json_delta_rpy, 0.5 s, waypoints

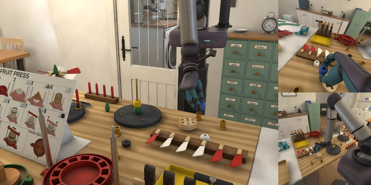R 496 103 120, 12 41 -90, 96 -28 0, 26, tips 15 26 124, 24 67 125, 6 68 125, -10 42 57, -22 42 51. Base. Camera 1442 183 537, -88 -31 -36, -32 95 -3

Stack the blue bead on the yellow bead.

{"arm": {"position": {"x": -27.4, "y": -133.2, "z": 52.7}, "rotation": {"roll": 0.0, "pitch": 0.3, "yaw": -1.5}, "grip": 0.12, "thumb": {"thumb_x": 1.0, "thumb_y": 15.6, "thumb_z": -3.9}, "index": {"index_x": -1.3, "index_y": -8.8, "index_z": -2.5}, "middle": {"middle_x": -0.2, "middle_y": -7.2, "middle_z": -2.6}, "ring": {"ring_x": -1.0, "ring_y": 0.8, "ring_z": -0.9}, "little": {"little_x": 0.3, "little_y": 0.0, "little_z": -0.2}}}
